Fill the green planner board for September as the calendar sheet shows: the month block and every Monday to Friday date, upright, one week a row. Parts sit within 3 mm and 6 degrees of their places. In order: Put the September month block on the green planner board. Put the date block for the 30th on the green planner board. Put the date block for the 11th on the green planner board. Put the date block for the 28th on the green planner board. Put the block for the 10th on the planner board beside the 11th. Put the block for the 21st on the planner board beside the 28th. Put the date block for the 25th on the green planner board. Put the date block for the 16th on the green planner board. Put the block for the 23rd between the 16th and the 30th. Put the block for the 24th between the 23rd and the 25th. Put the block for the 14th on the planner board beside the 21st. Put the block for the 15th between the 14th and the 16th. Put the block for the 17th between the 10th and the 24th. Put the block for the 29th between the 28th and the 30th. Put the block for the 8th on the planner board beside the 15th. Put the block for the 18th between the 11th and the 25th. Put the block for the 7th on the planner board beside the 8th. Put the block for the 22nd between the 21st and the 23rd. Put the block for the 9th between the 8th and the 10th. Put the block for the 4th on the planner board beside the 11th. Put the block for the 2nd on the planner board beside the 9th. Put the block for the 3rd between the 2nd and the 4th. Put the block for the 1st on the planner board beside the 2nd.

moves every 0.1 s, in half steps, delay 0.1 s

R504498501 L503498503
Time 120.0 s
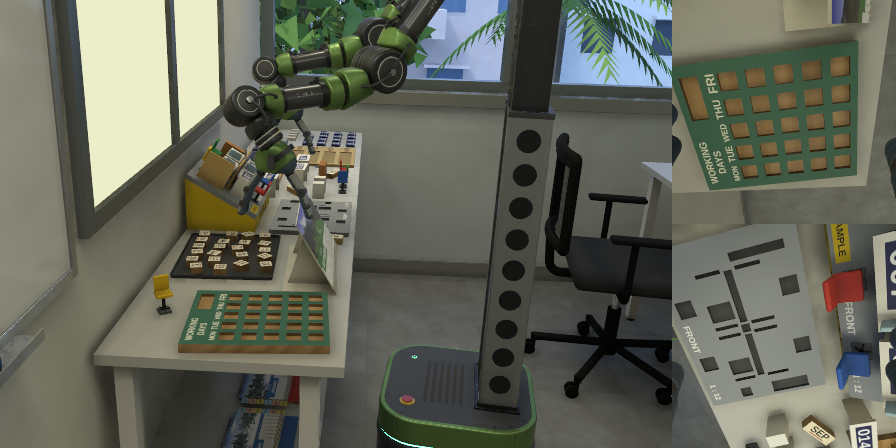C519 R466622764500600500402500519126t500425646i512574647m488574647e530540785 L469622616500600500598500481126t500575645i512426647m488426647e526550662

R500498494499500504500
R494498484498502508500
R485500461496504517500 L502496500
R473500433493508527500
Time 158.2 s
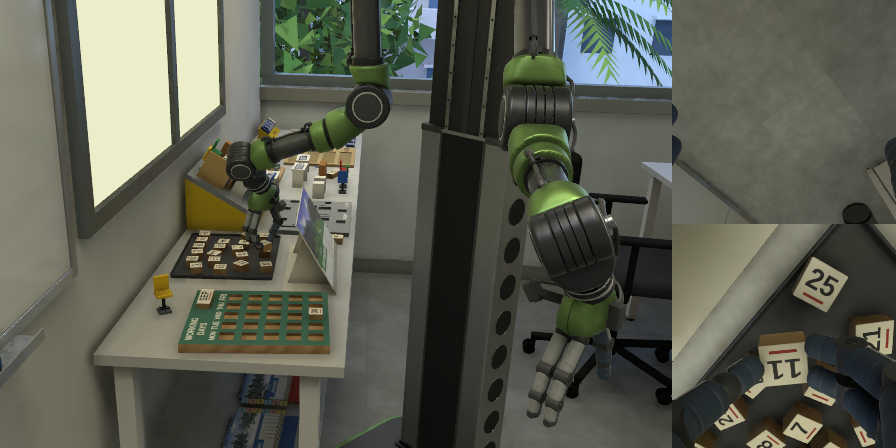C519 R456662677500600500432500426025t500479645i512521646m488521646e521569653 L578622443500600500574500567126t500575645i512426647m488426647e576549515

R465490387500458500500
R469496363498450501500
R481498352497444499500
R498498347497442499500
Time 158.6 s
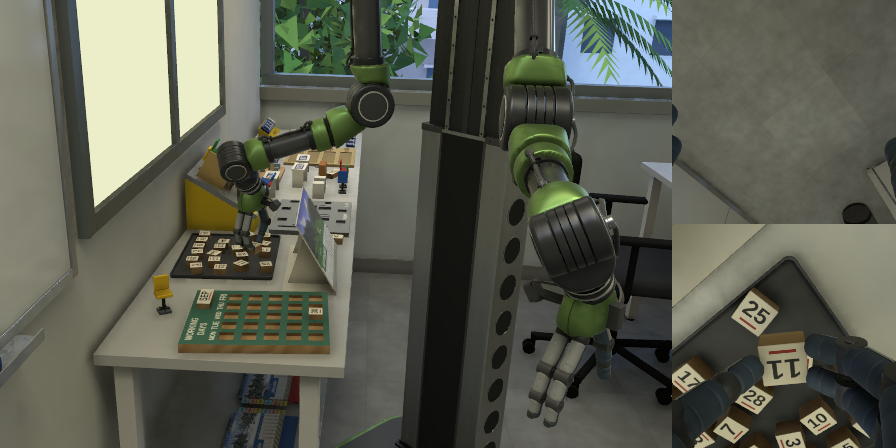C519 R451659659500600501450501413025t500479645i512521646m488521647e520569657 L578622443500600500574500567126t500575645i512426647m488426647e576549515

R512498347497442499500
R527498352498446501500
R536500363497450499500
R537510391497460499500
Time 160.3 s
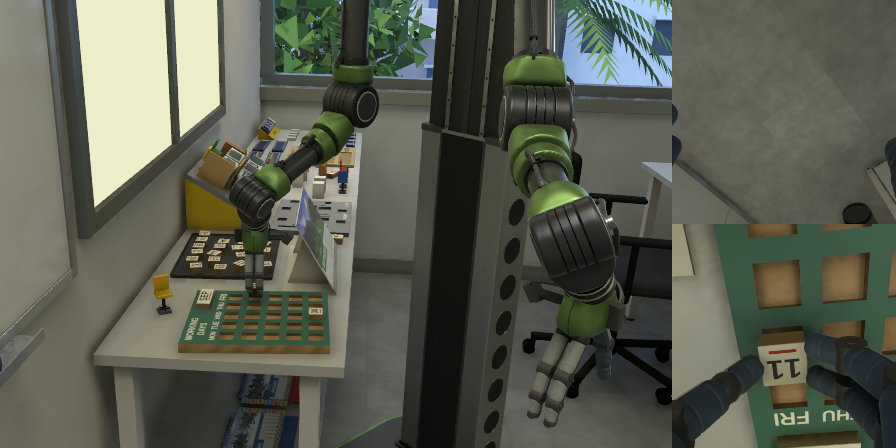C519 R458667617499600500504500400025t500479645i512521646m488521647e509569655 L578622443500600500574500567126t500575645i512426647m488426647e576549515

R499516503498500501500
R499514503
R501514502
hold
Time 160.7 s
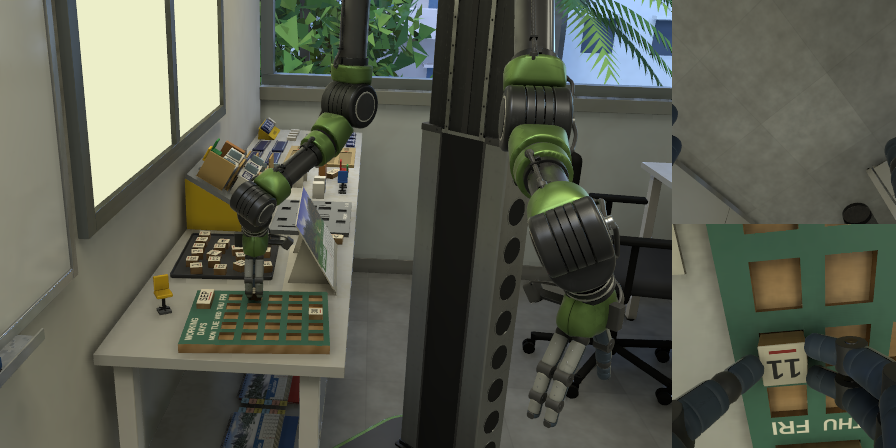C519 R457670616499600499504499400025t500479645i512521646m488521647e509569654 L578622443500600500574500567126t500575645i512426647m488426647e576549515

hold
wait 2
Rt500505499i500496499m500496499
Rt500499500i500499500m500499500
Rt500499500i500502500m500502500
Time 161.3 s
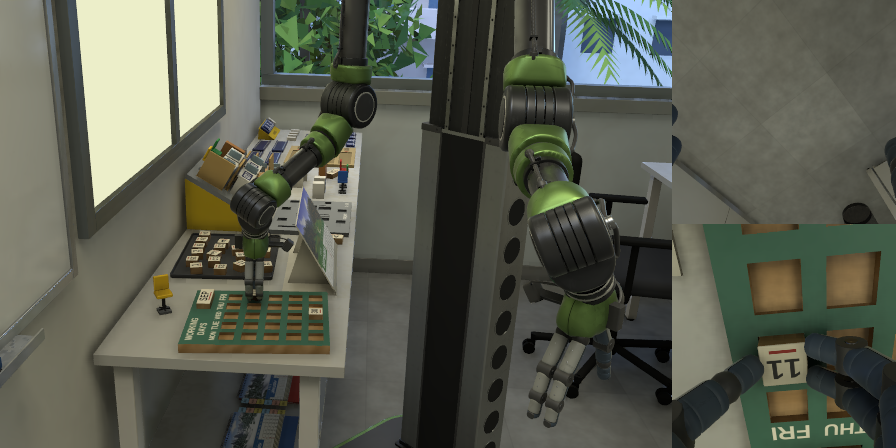C519 R458671616499600499504499400026t500478645i512521646m488521647e508569654 L578622443500600500574500567126t500575645i512426647m488426647e576549515

Rt500498500i500503500m500503500
hold
hold
R501492502i500501500m500502500
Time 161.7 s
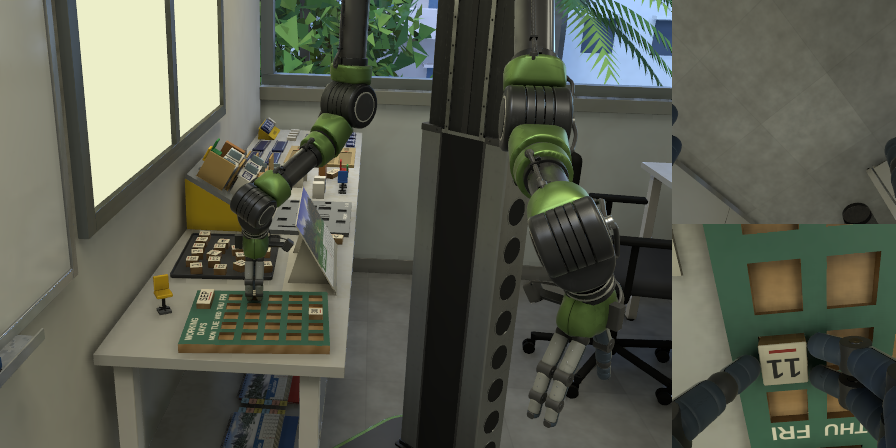C519 R458671616499600499504499400031t500476645i512524647m488524647e508569654 L578622443500600500574500567126t500575645i512426647m488426647e576549515

R499478503t500499500m500501500
R499462507500504500500t500497500i500503500m500503500
R498448516500508500500t500497500
R493450535500520500500t500497500
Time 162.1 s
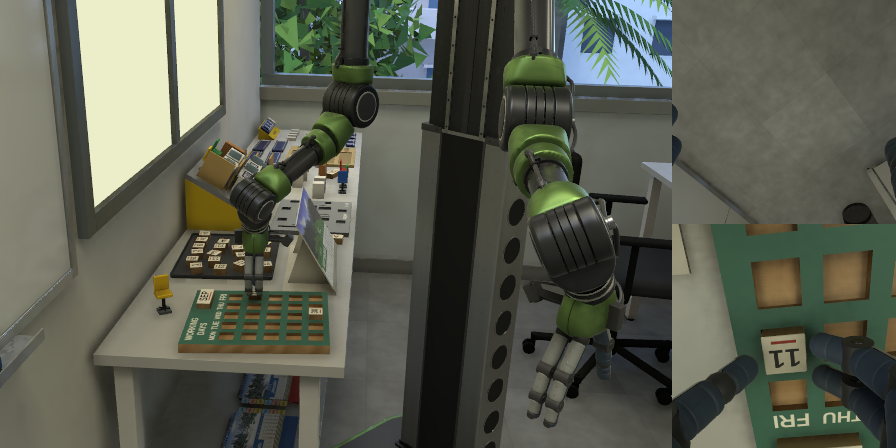C519 R457666617499600499503499400035t500474645i512525647m488526647e509569655 L578622443500600500574500567126t500575645i512426647m488426647e576549515

R486466565500536500500
R476484597499556498500
R468496624499572498500
R463502644500584500500
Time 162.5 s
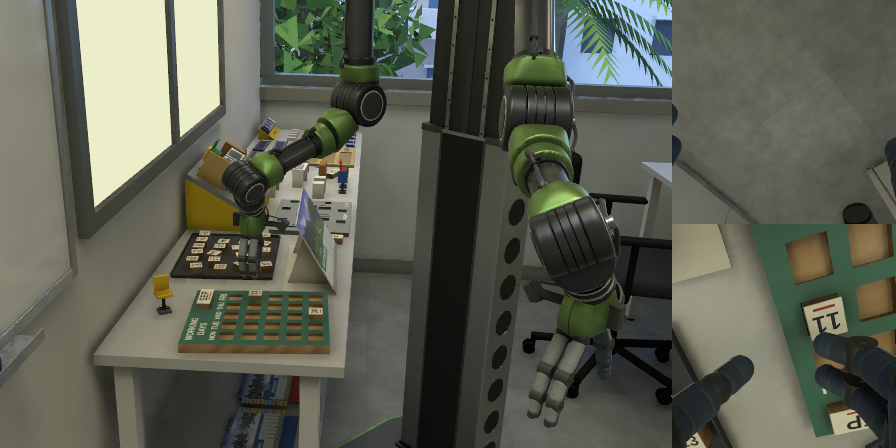C519 R455661628499600499479499402038t500472645i512527647m488527647e514569659 L578622443500600500574500567126t500575645i512426647m488426647e576549515

R462504653502588499500
R463506654502590499500
R461504655502592499500
R464506652502588499500
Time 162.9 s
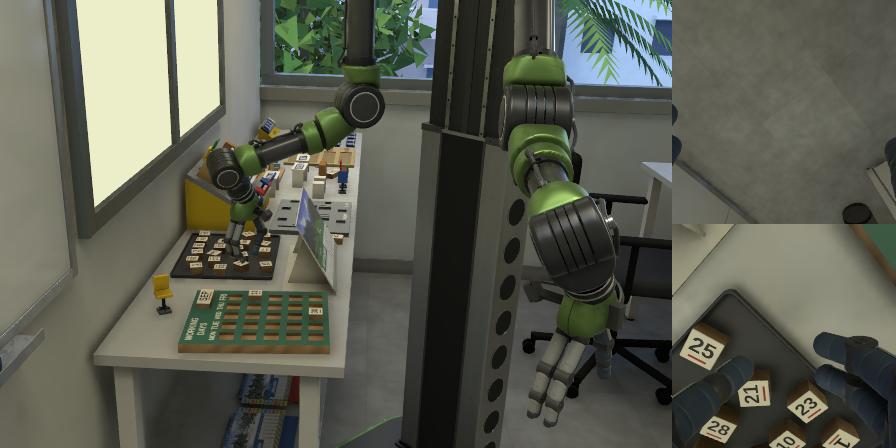C519 R448662653500600499434499425038t500472645i512527647m488527647e514569656 L578622443500600500574500567126t500575645i512426647m488426647e576549515

R465506643504584498500
R472508620504568498500
R480512587502550499500
R488514553502530499500
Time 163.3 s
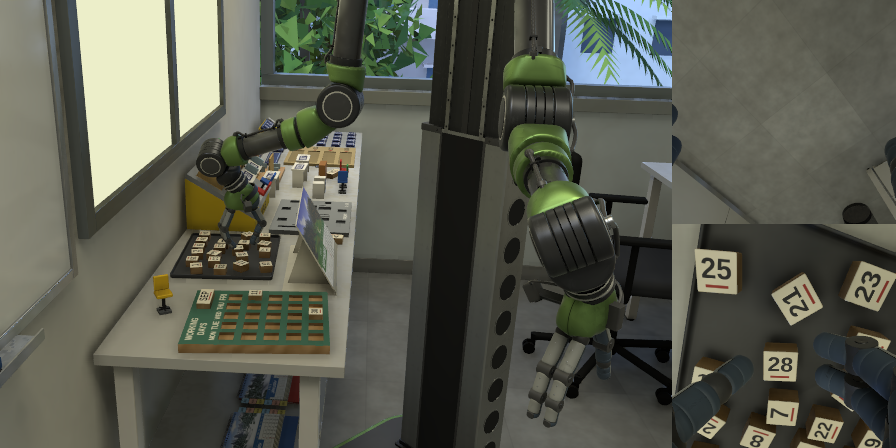C519 R442663676500600499407500463038t500472645i512527647m488527647e503569656 L578622443500600500574500567126t500575645i512426647m488426647e576549515

hold
hold
hold
hold
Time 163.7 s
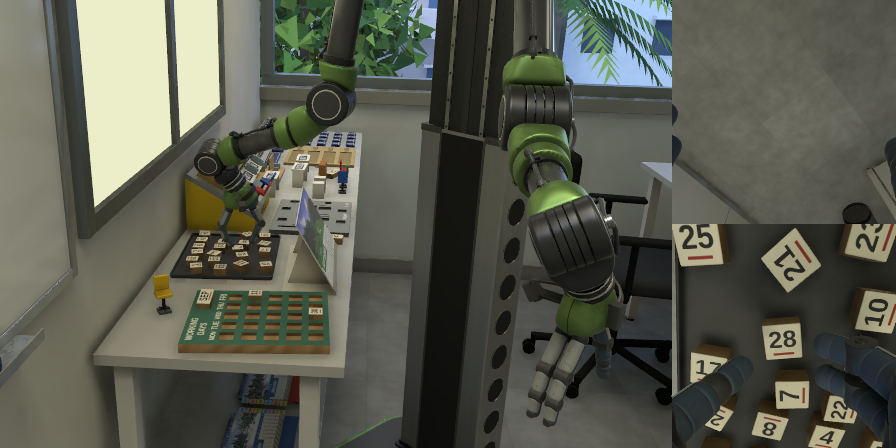C519 R441664680500600500404500472038t500472645i512527647m488527647e498569657 L578622443500600500574500567126t500575645i512426647m488426647e576549515

R503510501
R503522501
R503532501500502500500
R501536502
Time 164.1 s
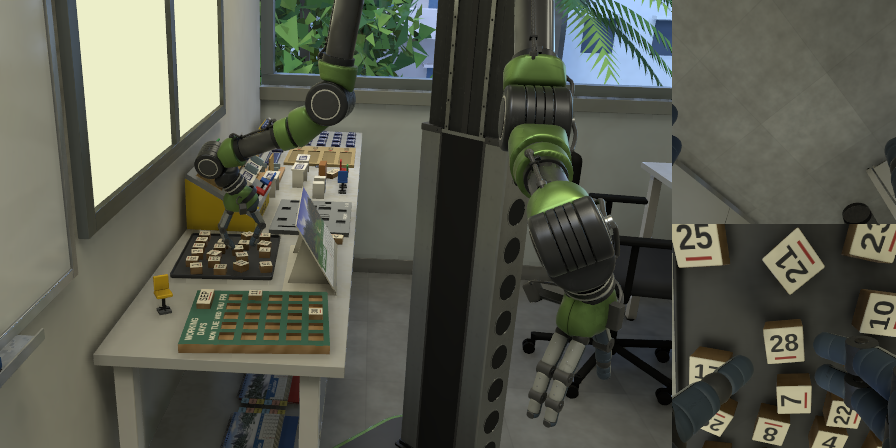C519 R442667680500600500404500472038t500472645i512527647m488527647e498569658 L578622443500600500574500567126t500575645i512426647m488426647e576549515

R503532501
R501526502t500503500i500496500m500495500
R501518502t500504500i500495500
R501512502t500504500i500495500m500494500
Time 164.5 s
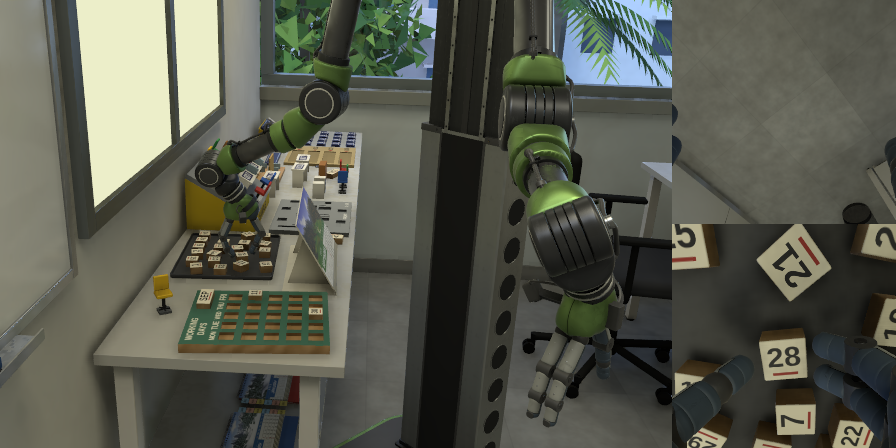C519 R442672680500600500404500473035t500473645i512525647m488525647e494568658 L578622443500600500574500567126t500575645i512426647m488426647e576549515

Rt500504500i500495500m500494500
Rt500504500i500495500m500494500
Rt500499500i500495500m500499500
R501498502t500502499i500498499m500497499
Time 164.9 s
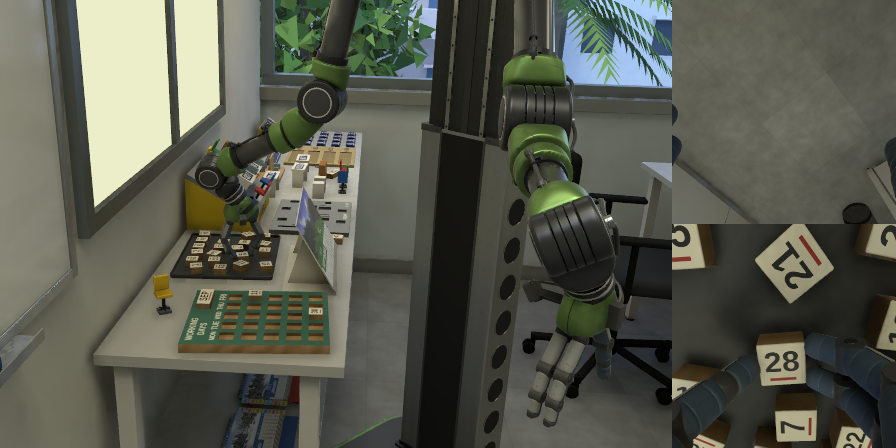C519 R442673680500600500404500473027t500476645i512521647m488520647e493568659 L578622443500600500574500567126t500575645i512426647m488426647e576549515

R501488502t500507498i500496498m500494498
R501474502t500512496i500494497m500492497
R502450499i500493498
R504432494501502502500m500492497
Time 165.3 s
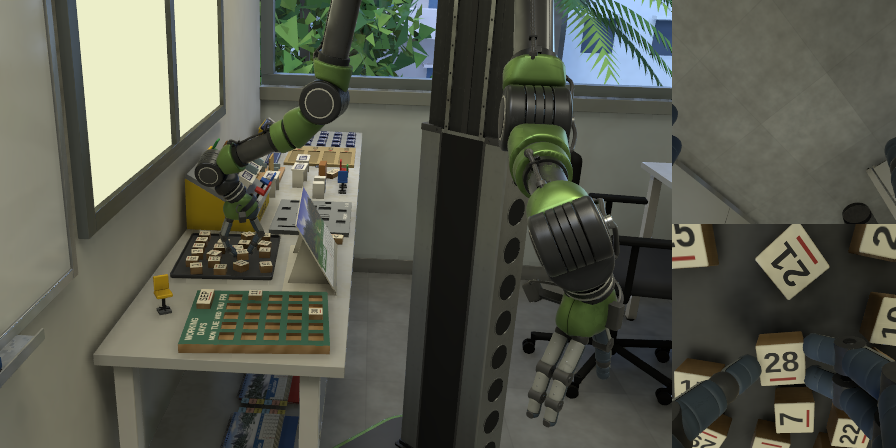C519 R441670680500600500404500473026t500477645i512520646m488520647e494568658 L578622443500600500574500567126t500575645i512426647m488426647e576549515

R506434478500510504500i500492498m500491497
R513450458500520506500
R522472423499534509500
R529486394498546510500
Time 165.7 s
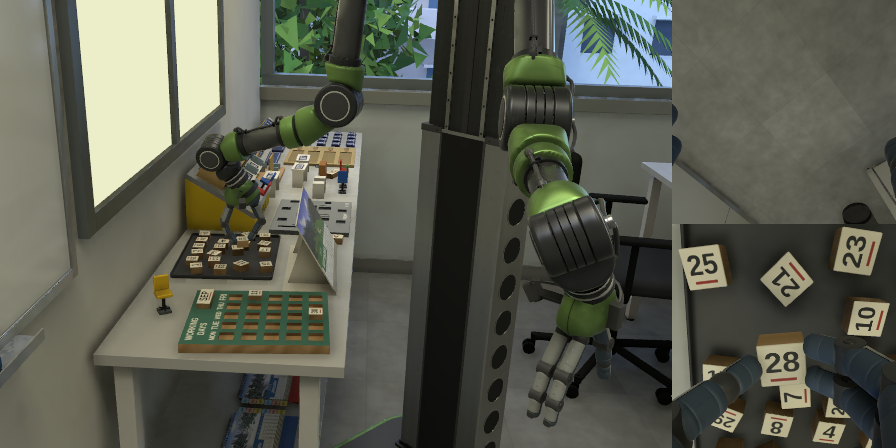C519 R443660675497600501402498480025t500478644i512520646m488520647e503569656 L578622443500600500574500567126t500575645i512426647m488426647e576549515

R535496372497556508500
R541498361494562502500
R546500357494566496500
R551498357494568490500
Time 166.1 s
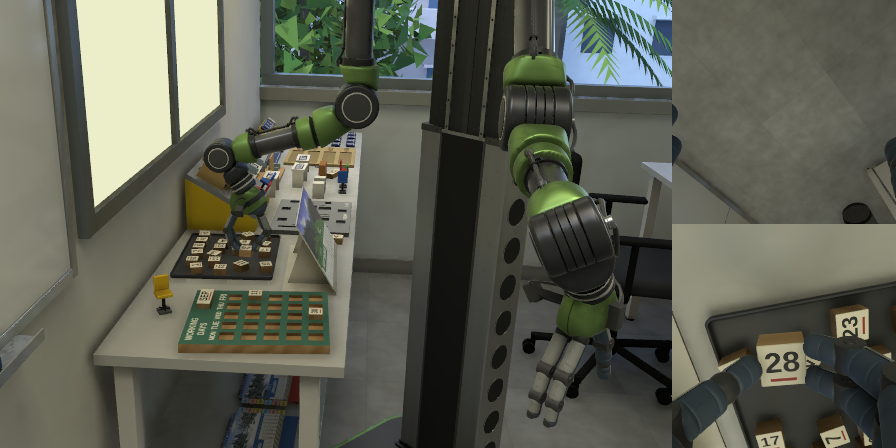C519 R448659654494600502401494512025t500478644i512520646m488520647e513569655 L578622443500600500574500567126t500575645i512426647m488426647e576549515

R556500359494568490500
R560498360494568492500
R565500360496568495500
R567498361495568498500
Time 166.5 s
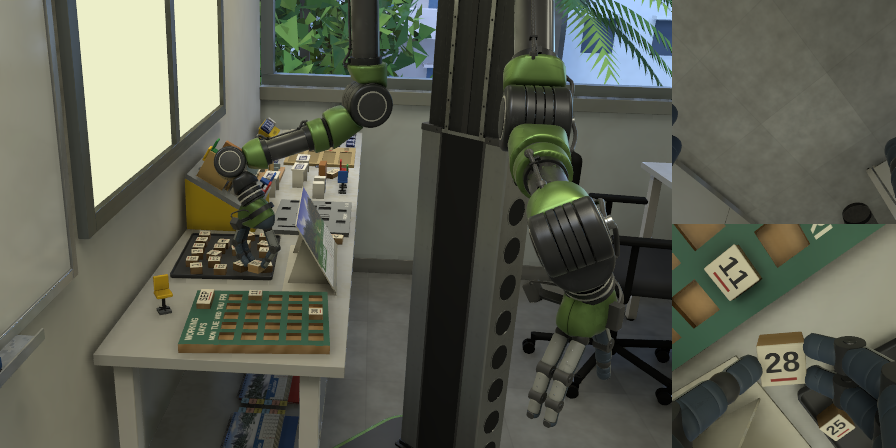C519 R458659629499600502413498550025t500478644i512520646m488520647e519569657 L578622443500600500574500567126t500575645i512426647m488426647e576549515

R573498363496568500500
R576498366496568500500
R579498369496568500500
R581498373496568500500
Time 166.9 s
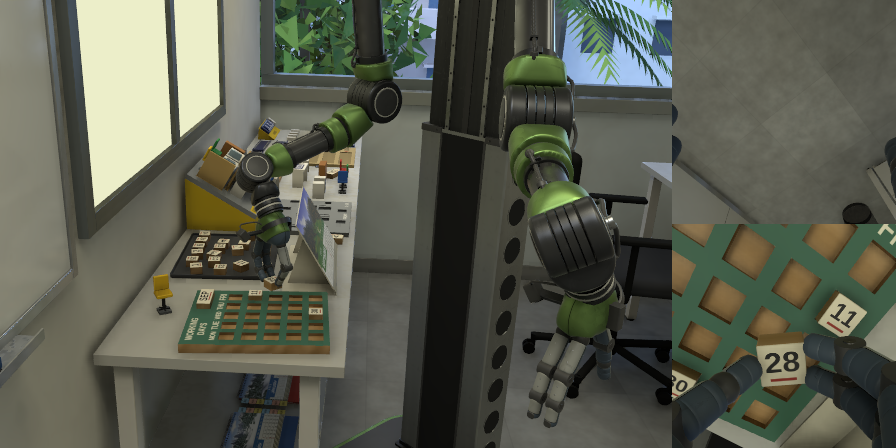C519 R470659606499600502439498579025t500478644i512520646m488520647e523568664 L578622443500600500574500567126t500575645i512426647m488426647e576549515

R583500376496566500500
R582500381496562500500
R579500393496556500500
R572500407494550500500
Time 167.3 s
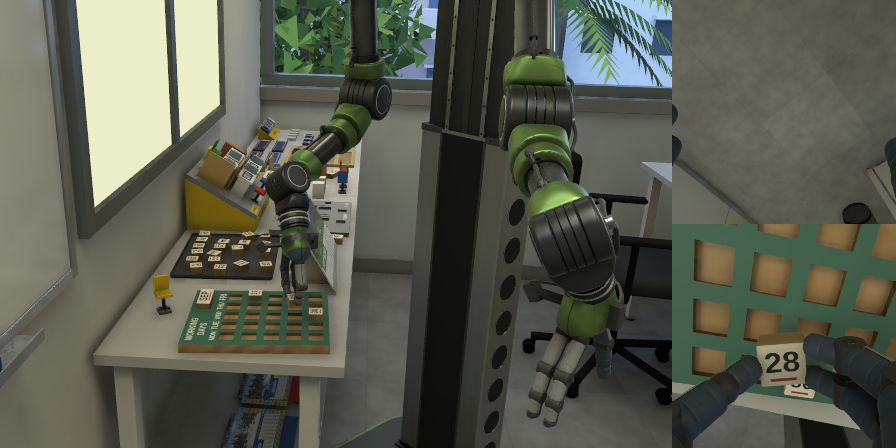C519 R483659585500600503473497596025t500478644i512520646m488520647e518568670 L578622443500600500574500567126t500575645i512426647m488426647e576549515

R557508428494538500500
R541518448494526500500
R524528470497516499500
R513532486
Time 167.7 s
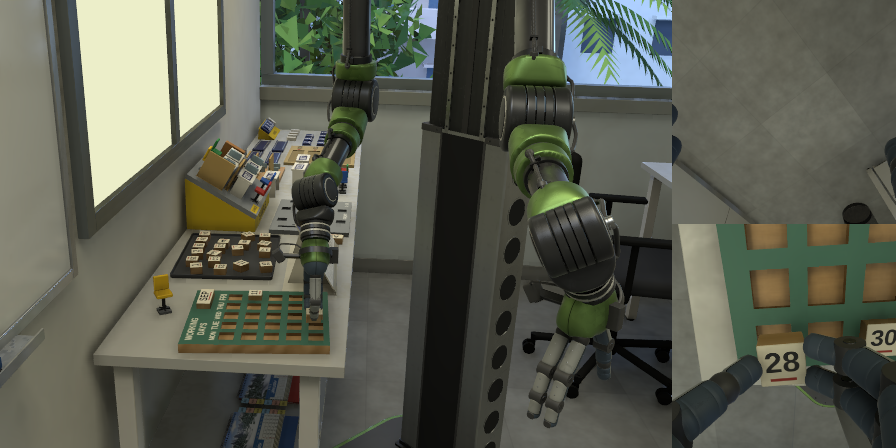C519 R493661573500600501494499600025t500478644i512520646m488520647e512568667 L578622443500600500574500567126t500575645i512426647m488426647e576549515

R506524498
hold
R501504502
hold
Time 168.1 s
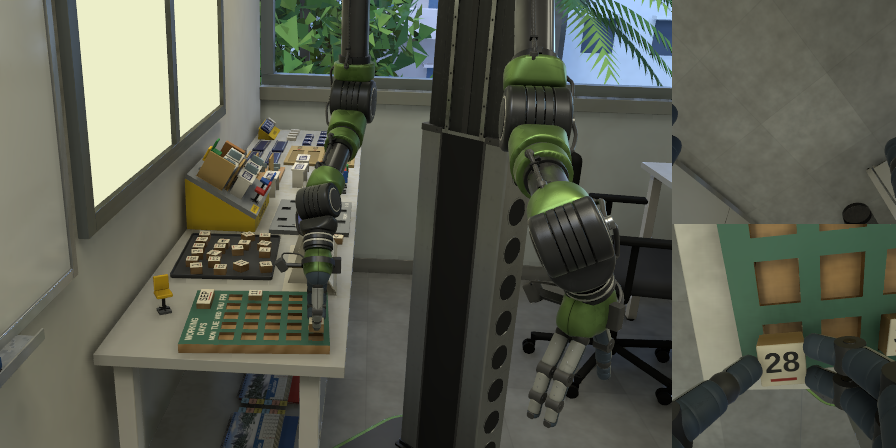C519 R494665572500600501497499600025t500478644i512520646m488520647e511569664 L578622443500600500574500567126t500575645i512426647m488426647e576549515

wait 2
R499504503
R498510505498498501500
R498516505
R500520504
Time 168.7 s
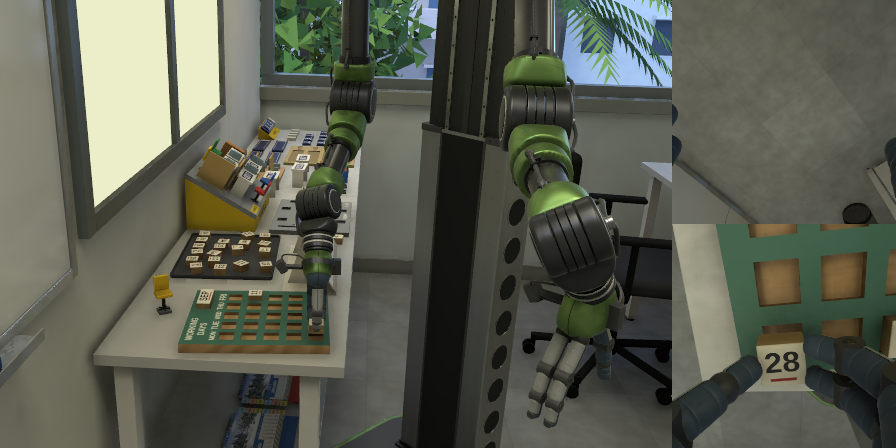C519 R494666572500600500496500600025t500478644i512520646m488520647e511569663 L578622443500600500574500567126t500575645i512426647m488426647e576549515

R502518504
R501516502
R501514502
R501514502
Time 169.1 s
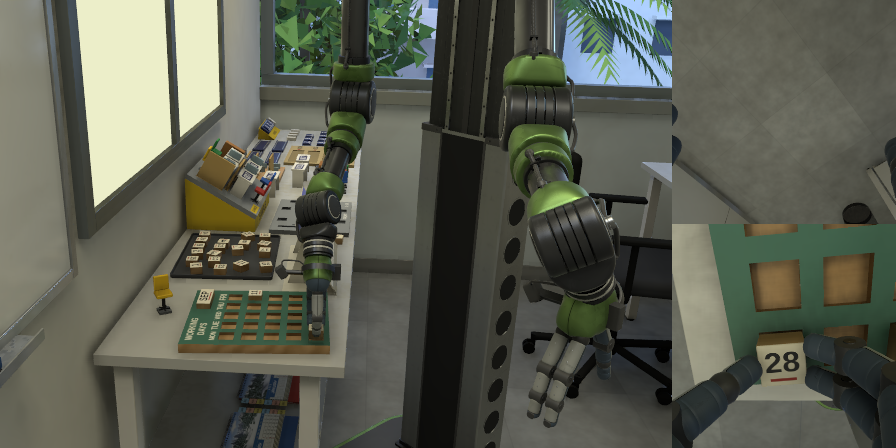C519 R494669572500600500496500600025t500478644i512520646m488520647e511569662 L578622443500600500574500567126t500575645i512426647m488426647e576549515

hold
hold
hold
hold
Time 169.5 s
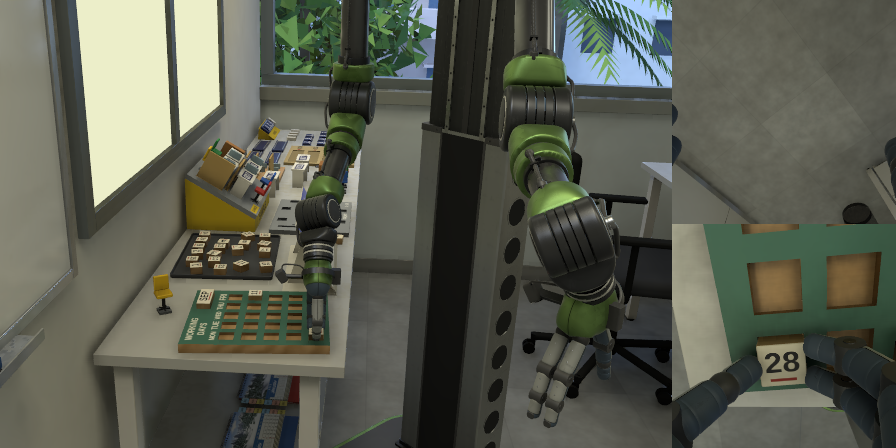C519 R494671572500600500496500600025t500478644i512520646m488520647e510569661 L578622443500600500574500567126t500575645i512426647m488426647e576549515

Rt500504499i500496499m500495499
Rt500501500i500499500m500499500
Rt500499500i500502500m500502500
Rt500498500i500503500m500503500
R499500503
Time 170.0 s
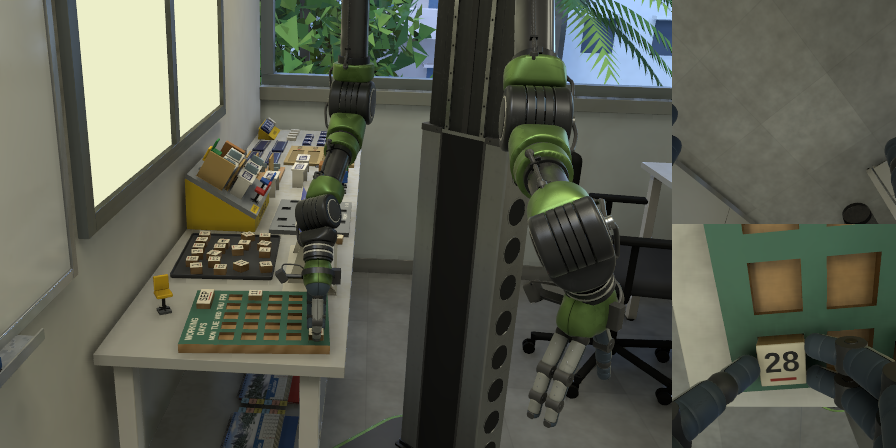C519 R494671572500600500496500600029t500476645i512522647m488521647e510569661 L578622443500600500574500567126t500575645i512426647m488426647e576549515

hold
R499490503i500502500m500503500
R501476502
R495458504500502500500t500498501i500503500m500504500
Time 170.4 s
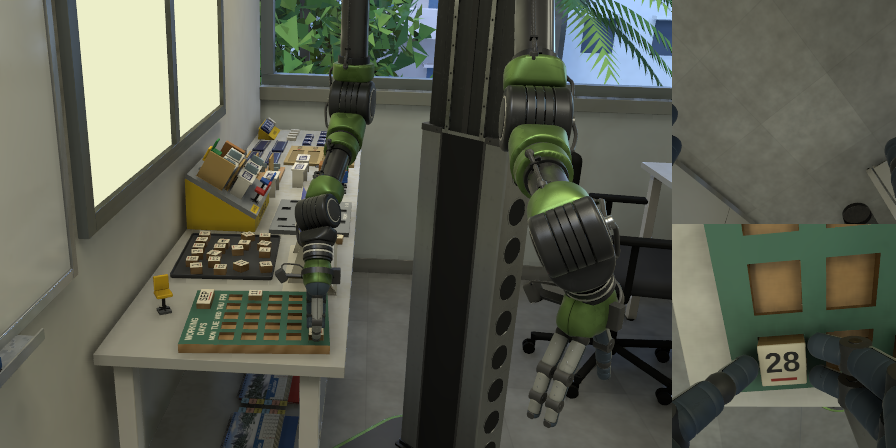C519 R493670572500600500496500600032t500475645i512524647m488524647e510569661 L578622443500600500574500567126t500575645i512426647m488426647e576549515

R489444509500504500500t500497501i500503500
R470448521500512500500
R443464539500522500500
R412484559500536500500
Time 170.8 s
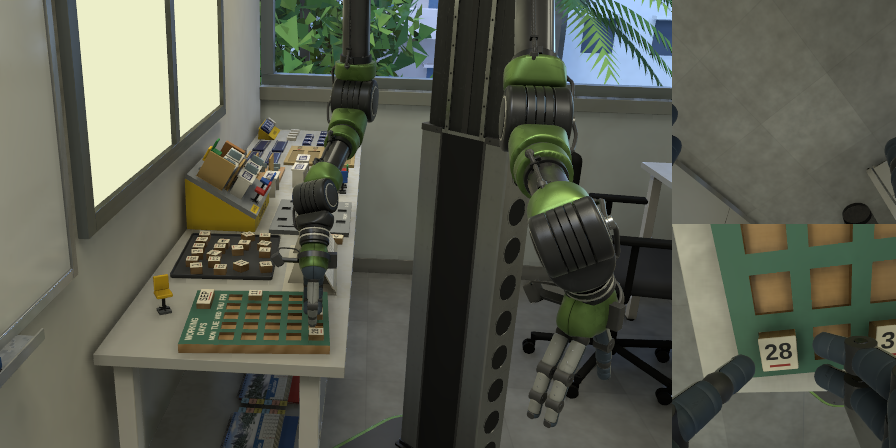C519 R490662574500600500500500600038t500472646i512527647m488527647e512569666 L578622443500600500574500567126t500575645i512426647m488426647e576549515

R389496577500546500500
R378500592500554500500
R376502602501556502500
R378502612501558502500
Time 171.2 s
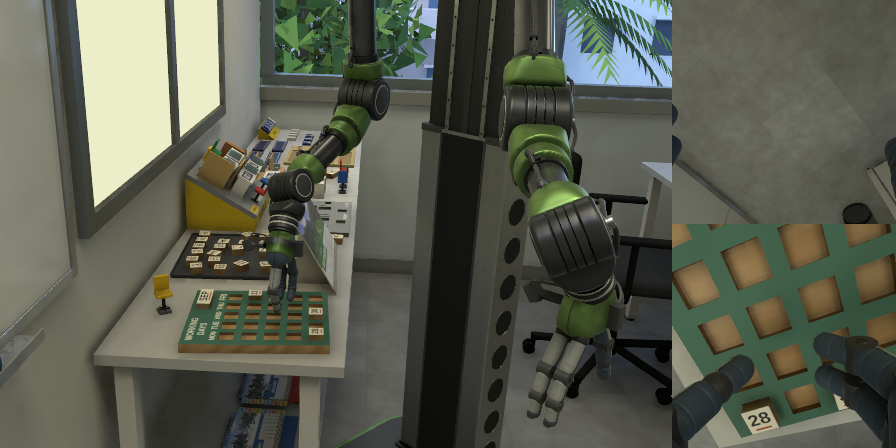C519 R475661584501600500522500597038t500472646i512527647m488527647e517568669 L578622443500600500574500567126t500575645i512426647m488426647e576549515

R383504619501560502500
R390504626503560501500
R397504632503560501500
R406504637503560501500
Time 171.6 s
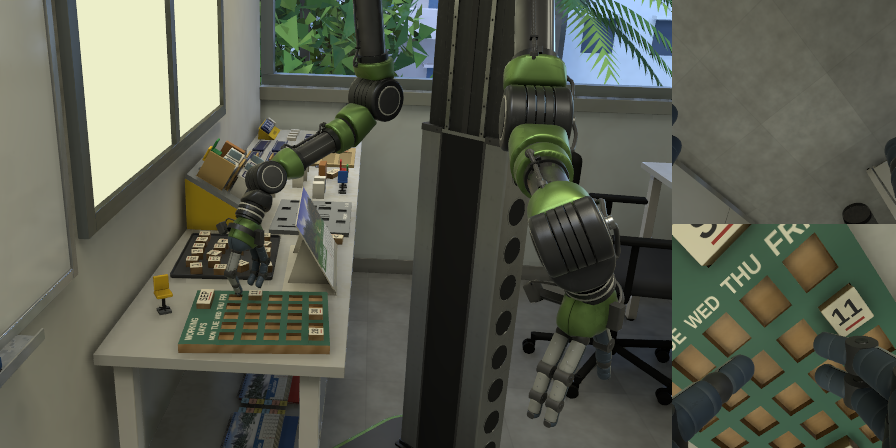C519 R452661606501600499558500581038t500472646i512527647m488527647e524567667 L578622443500600500574500567126t500575645i512426647m488426647e576549515

R412504641501562502500
R420504646503562501500
R429504651503560501500
R437502655503558501500
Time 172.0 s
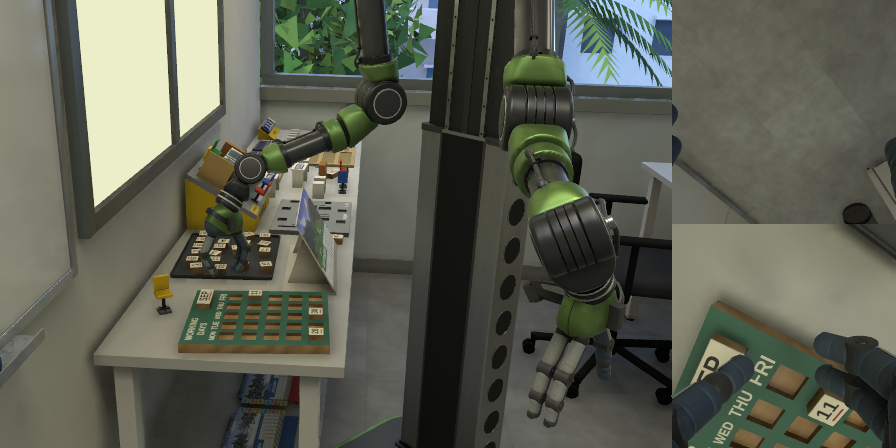C519 R437662629501600499583500556038t500472646i512527647m488527647e527567660 L578622443500600500574500567126t500575645i512426647m488426647e576549515

R445502658503558501500
R453504656503556501500
R461504651503552501500
R474508628503544501500
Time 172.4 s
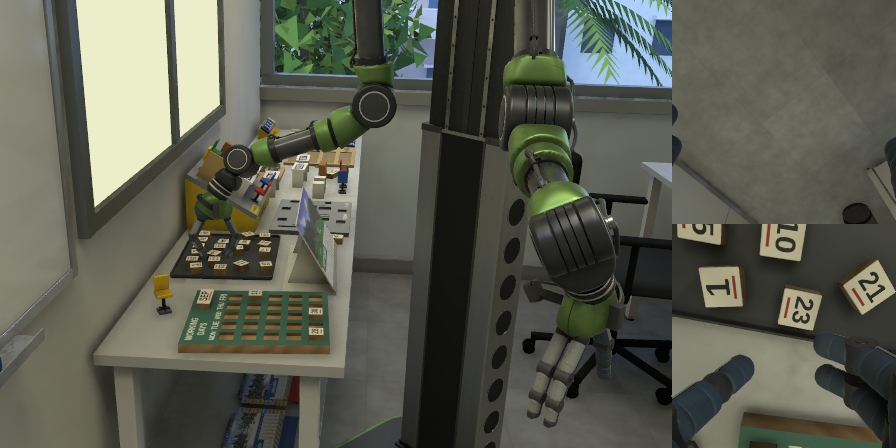C519 R428662655500600499597500525038t500472646i512527647m488527647e523568654 L578622443500600500574500567126t500575645i512426647m488426647e576549515

R483512594503532501500
R492514558503520501500
R495510530
hold
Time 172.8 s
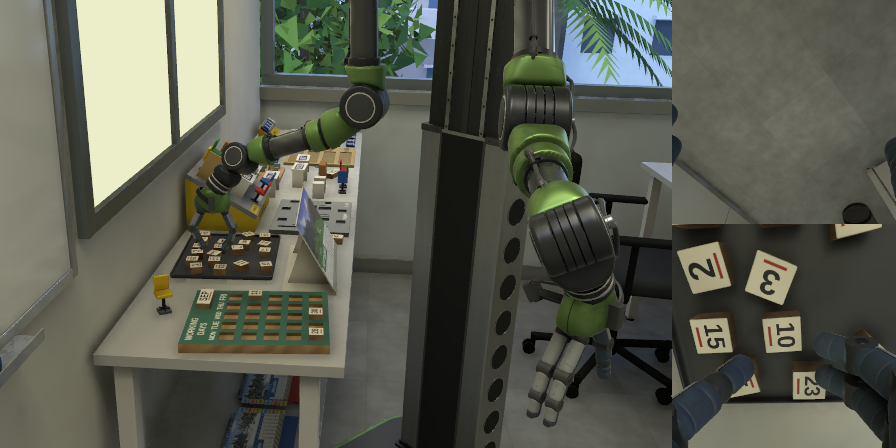C519 R425664670500600499600500507038t500472646i512527647m488527647e517569653 L578622443500600500574500567126t500575645i512426647m488426647e576549515

hold
hold
hold
R501510502
R501522502
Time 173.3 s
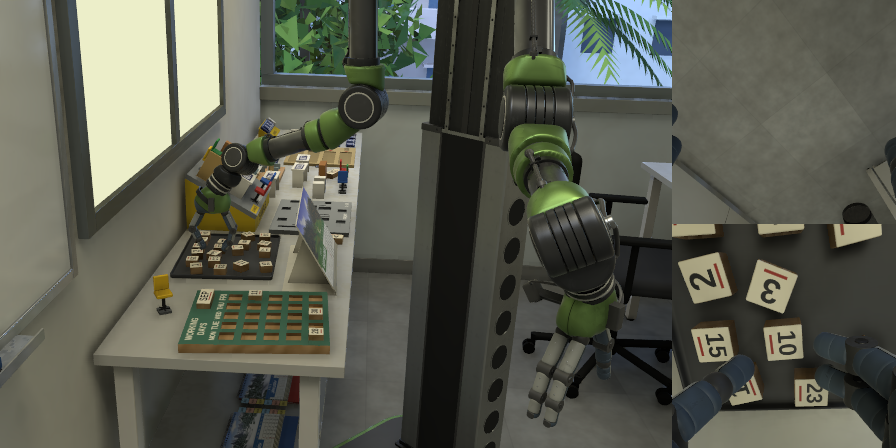C519 R425664671500600500600500506038t500472646i512527647m488527647e517569653 L578622443500600500574500567126t500575645i512426647m488426647e576549515

R500532500
R501536502
R499534503
R501528502t500505500i500496500m500495500
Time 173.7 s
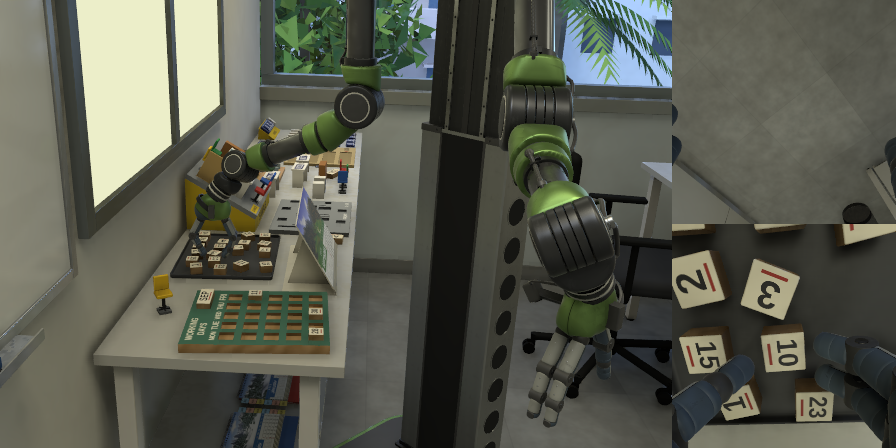C519 R425670671500600500600500507038t500472646i512527647m488527647e514569653 L578622443500600500574500567126t500575645i512426647m488426647e576549515

R501518502i500495500m500494500
R501510502t500505500i500495500m500494500
Rt500505500i500495500m500494500
Rt500503500i500495500m500494500
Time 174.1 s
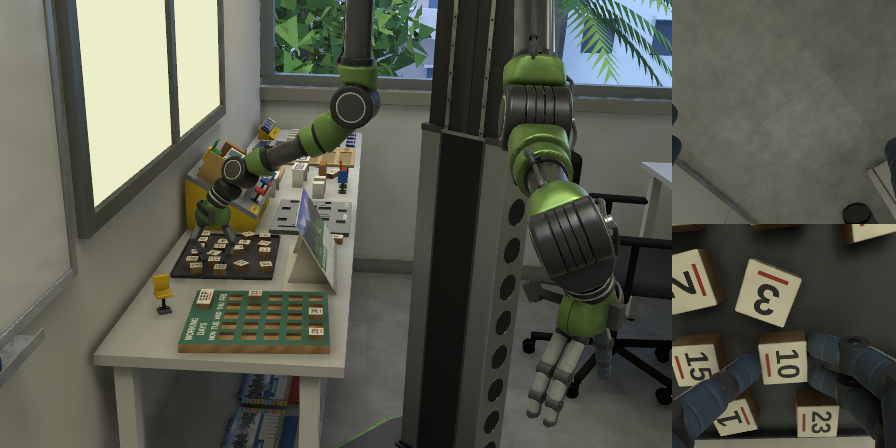C519 R425673671500600500600500506029t500477646i512523647m488522647e512569654 L578622443500600500574500567126t500575645i512426647m488426647e576549515

Rt500502499i500499499m500498499
R501500502t500506498i500496499m500495498
R501488502t500511496i500494498m500493497
R499470503t500512496i500492498m500491497
R500444500500498500500
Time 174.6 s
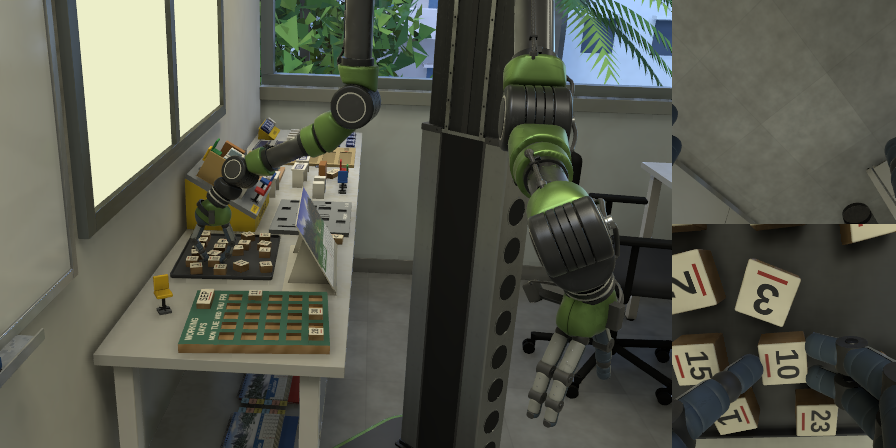C519 R425672671500600500600500507026t500478645i512521647m488521647e512569654 L578622443500600500574500567126t500575645i512426647m488426647e576549515

R503426497500492500500i500491497
R511434485500478500500
R517456473500460500500
R526478452499434498500
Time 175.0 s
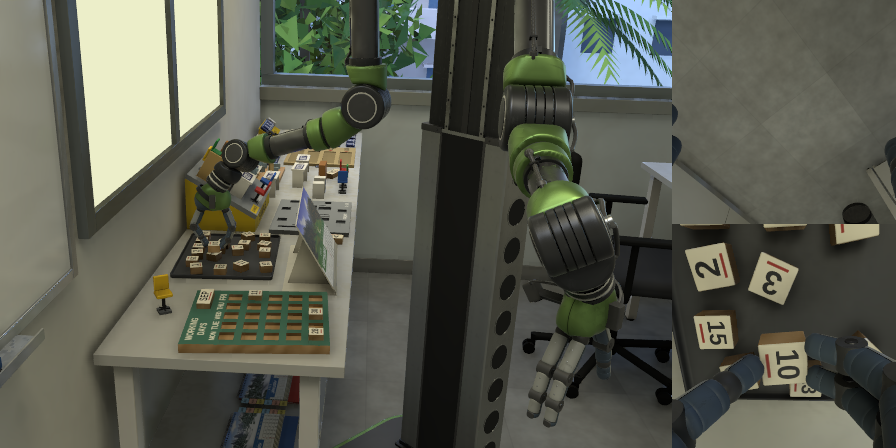C519 R426661669500600500599500514025t500479645i512521646m488521647e518569652 L578622443500600500574500567126t500575645i512426647m488426647e576549515

R532492437499410498500
R537496424500394500500
R541498418498384501500
R542498415498382501500
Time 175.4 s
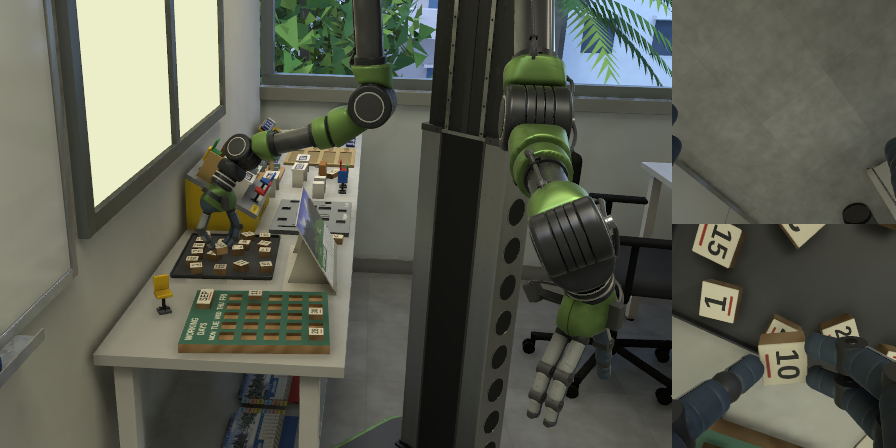C519 R431659658500600501579499562025t500479645i512521646m488521647e522568652 L578622443500600500574500567126t500575645i512426647m488426647e576549515

R543498412497380499500
R543498412497380499500
R542498415497380499500
R542500415497380499500
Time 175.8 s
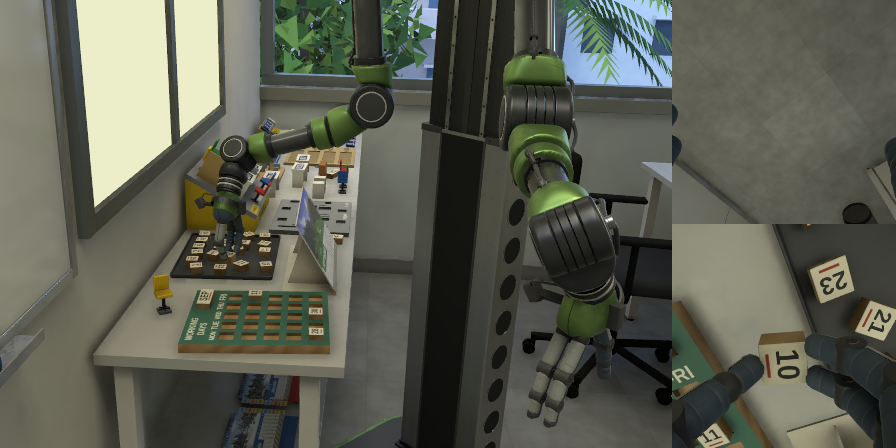C519 R439659643499600501519499598025t500479645i512521646m488521647e522568654 L578622443500600500574500567126t500575645i512426647m488426647e576549515

R544500414499380498500
R544500414498380496500
R544498414498380496500
R544498414499380498500
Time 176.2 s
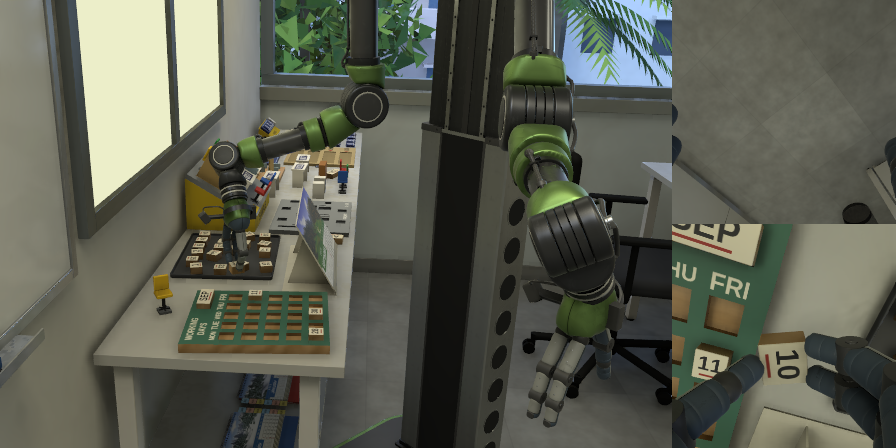C519 R446659628499600501451499587025t500479645i512521646m488521647e517569656 L578622443500600500574500567126t500575645i512426647m488426647e576549515

R544498414499382498500
R544500419499386498500
R539500423499392498500
R533508439499412498500
